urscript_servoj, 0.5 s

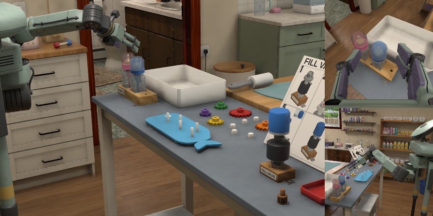R joints -69 107 63 125 -65 -88 103, 757 71 235, 79 26 -56, 31 -95 0, 72. Torso joints 611. Base. Camera -526 -1540 642, 64 71 -31, 73 -68 -3
servoj([-1.2083, 1.8759, 1.1081, 2.1808, -1.1379, -1.5389, 1.8030])
rq_move(102)
set_torso([0.611])
set_base([0.000, 0.000, 0.0000])

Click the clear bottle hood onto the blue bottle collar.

servoj([-1.2078, 1.8845, 1.0915, 2.1837, -1.1547, -1.5529, 1.8009])
set_base([0.000, 0.000, -0.0001])
